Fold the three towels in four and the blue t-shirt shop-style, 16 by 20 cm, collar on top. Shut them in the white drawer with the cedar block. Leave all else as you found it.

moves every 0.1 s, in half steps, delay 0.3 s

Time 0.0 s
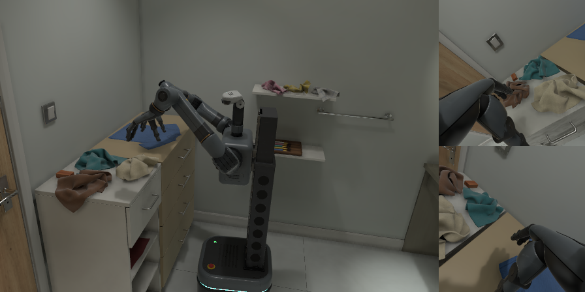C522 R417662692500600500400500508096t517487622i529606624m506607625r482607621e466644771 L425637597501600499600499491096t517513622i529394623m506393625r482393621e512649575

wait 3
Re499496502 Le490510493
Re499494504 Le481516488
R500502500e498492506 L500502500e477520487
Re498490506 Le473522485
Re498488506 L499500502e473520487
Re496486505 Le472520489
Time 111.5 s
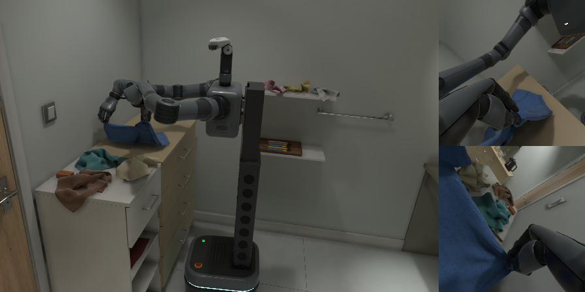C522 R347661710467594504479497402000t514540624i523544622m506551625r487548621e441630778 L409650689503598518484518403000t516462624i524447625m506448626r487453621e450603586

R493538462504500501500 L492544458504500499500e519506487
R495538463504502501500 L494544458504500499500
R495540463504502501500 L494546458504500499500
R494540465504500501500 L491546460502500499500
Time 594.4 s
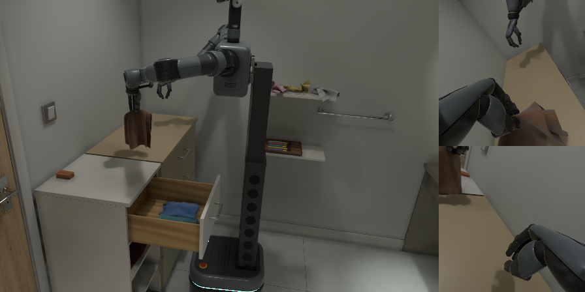C522 R418641790500600500404500473008t517535623i525559624m506559624r486559620e511542820 L398633684500600499526499403004t515472624i524453624m506450626r487452621e450563591

L522502448499478498500
L522502448498478499500
L523502446498478499500
L521504444499478498500
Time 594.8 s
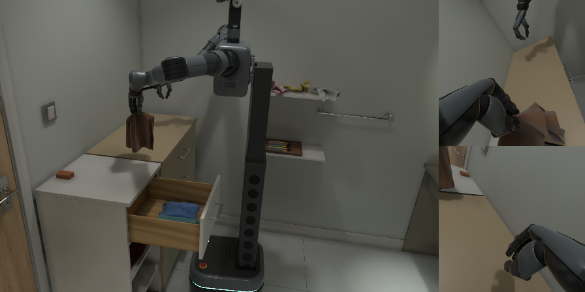C522 R418641790500600500404500473008t517535623i525559624m506559624r486559620e511542820 L402633675501600498540498409004t514472624i523453624m506450626r487452621e459560583

L521502444499478498500
L521502444498478499500
L521502444498476499500
L522504442498478499500
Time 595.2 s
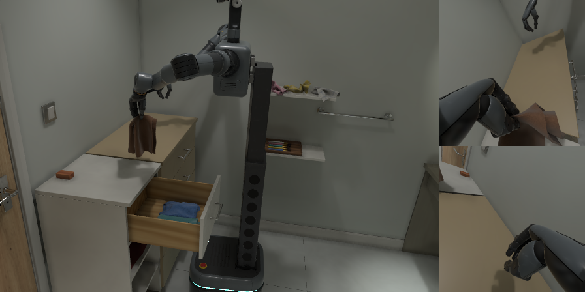C522 R418641790500600500404500473008t517535623i525559624m506559624r486559620e511542820 L408634661503600497557496418004t514472624i523453624m506450626r487452621e470556576

L523504440499480498500
L523502440499480498500
L519502439499482498500
L519504437499482498500
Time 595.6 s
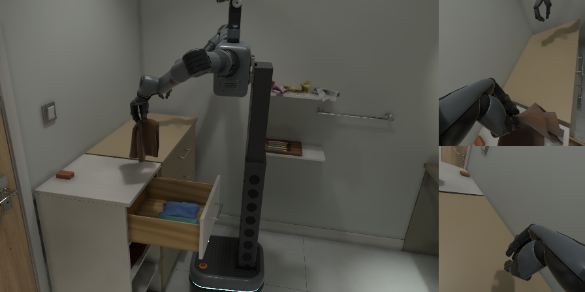C522 R418641790500600500404500473008t517535623i525559624m506559624r486559620e511542820 L412634650503600497569495427004t513472624i523453624m506450626r487452621e481551572

L522504436499482498500
L522504436499482498500
L522504436497482497500
L520504435497482497500t506475493
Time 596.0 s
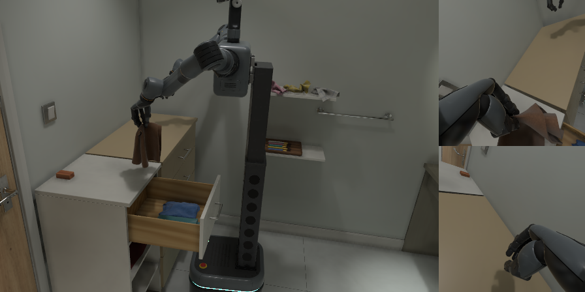C522 R418641790500600500404500473008t517535623i525559624m506559624r486559620e511542820 L417635635506600497579493439004t513472624i523453623m506450626r487452621e492543570

L522504436499482498500
L522506436499482498500
L521508438497482495500
L519508437497484495500t506475492e527486506
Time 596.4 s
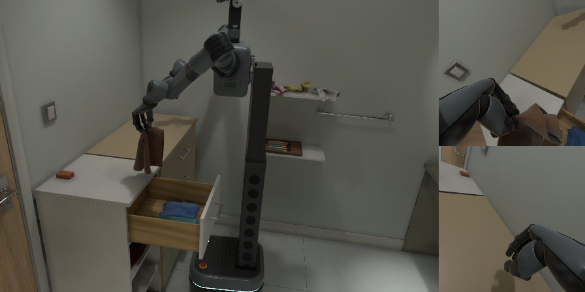C522 R418641790500600500404500473008t517535623i525559624m506559624r486559620e511542820 L422636621508600496587491451004t513472624i523454623m506450626r487452621e501536572

L520506443497484495500
L517504453499486498500
L513506464499490498500
L508504475499494498500
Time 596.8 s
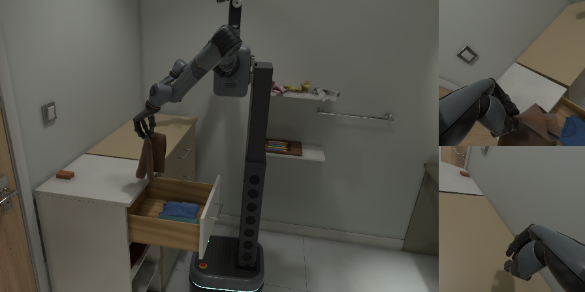C522 R418641790500600500404500473008t517535623i525559624m506559624r486559620e511542820 L427638607511599496592488463004t512472624i523454623m506450626r487452621e507531574

hold
L501500496498498499500
L500500500
hold
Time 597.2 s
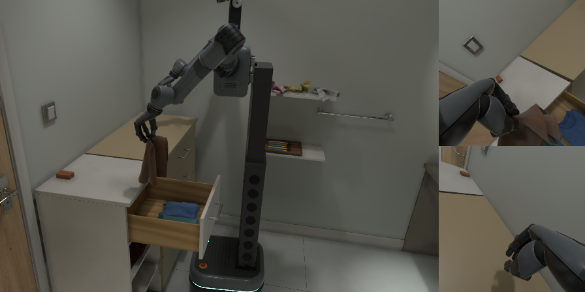C522 R418641790500600500404500473008t517535623i525559624m506559624r486559620e511542820 L429639600513599496594486469004t512472624i523454623m506450626r487452621e510529575

hold
hold
hold
hold
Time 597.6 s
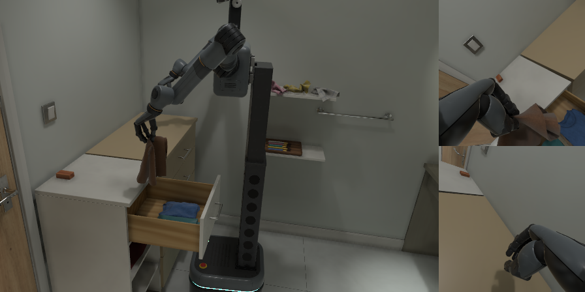C522 R418641790500600500404500473008t517535623i525559624m506559624r486559620e511542820 L429639600513599496594486470004t512472624i523454623m506450626r487452621e510529575

hold
hold
hold
hold
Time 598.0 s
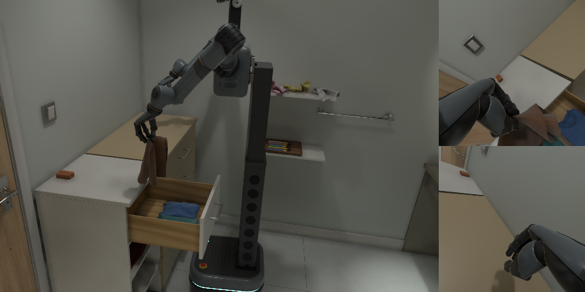C522 R418641790500600500404500473008t517535623i525559624m506559624r486559620e511542820 L429639600513599496594486470004t512472624i523454623m506450626r487452621e510529575

hold
hold
hold
hold
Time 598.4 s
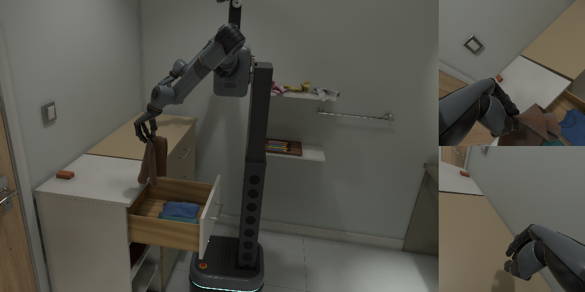C522 R418641790500600500404500473008t517535623i525559624m506559624r486559620e511542820 L429639600513599496594486469004t512472624i523454623m506450626r487452621e510529575

hold
hold
hold
hold
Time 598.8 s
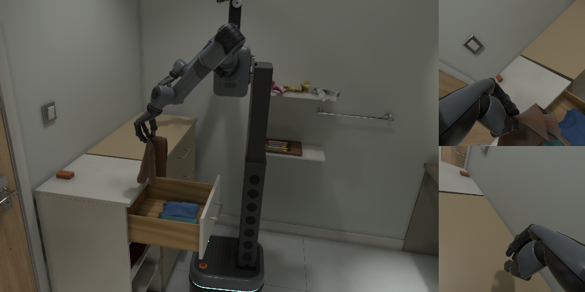C522 R418641790500600500404500473008t517535623i525559624m506559624r486559620e511542820 L429639600513599496594486469004t512472624i523454623m506450626r487452621e510529575

hold
hold
hold
hold
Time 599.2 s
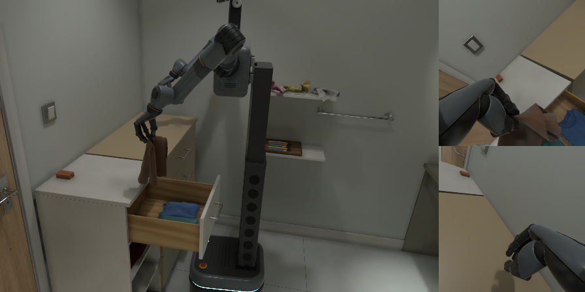C522 R418641790500600500404500473008t517535623i525559624m506559624r486559620e511542820 L429639600513599496594486469004t512472624i523454623m506450626r487452621e510529575

hold
hold
hold
hold
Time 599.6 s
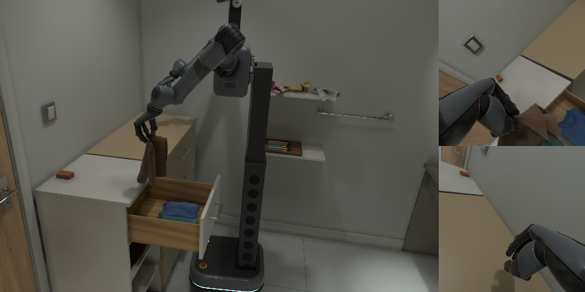C522 R418641790500600500404500473008t517535623i525559624m506559624r486559620e511542820 L429639600513599496594486469004t512472624i523454623m506450626r487452621e510529575

hold
hold
hold
hold
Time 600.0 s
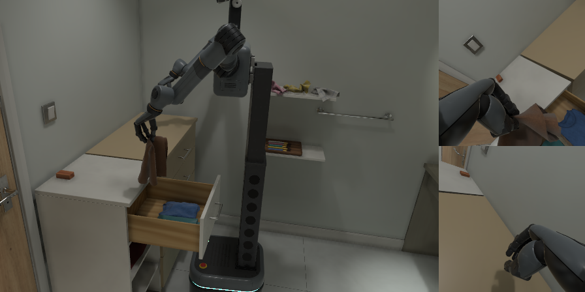C522 R418641790500600500404500473008t517535623i525559624m506559624r486559620e511542820 L429639600513599496594486469004t512472624i523454623m506450626r487452621e510529575

hold
hold
L506502495499498496500
L511504491499498491500
L517506484498498487500
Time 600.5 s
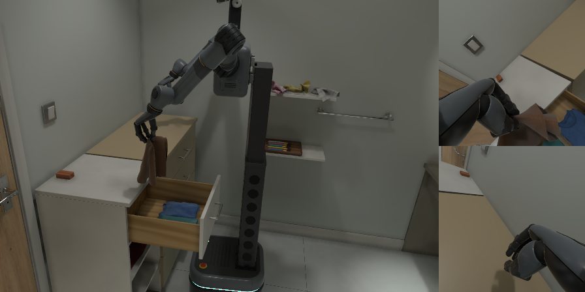C522 R418641790500600500404500473008t517535623i525559624m506559624r486559620e511542820 L429639600513599496594486469004t512472624i523454623m506450626r487452621e510529575

L520508481495496484500
L523510480493496481500
L525510479494496479500
L528510477494496477500
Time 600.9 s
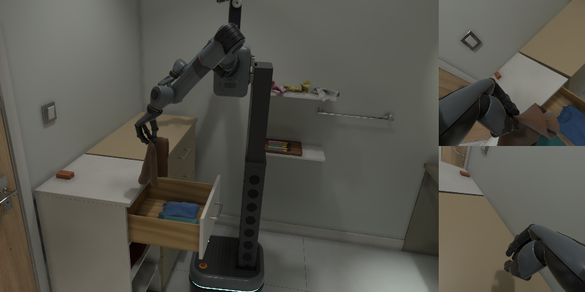C522 R418641790500600500404500473008t517535623i525559624m506559624r486559620e511542820 L432639598519598495594480471004t512472624i523454623m506450626r487452621e510528575

L527512479494496479500
L527512479494494479500
L529512480494494477500
L527512479494496477500
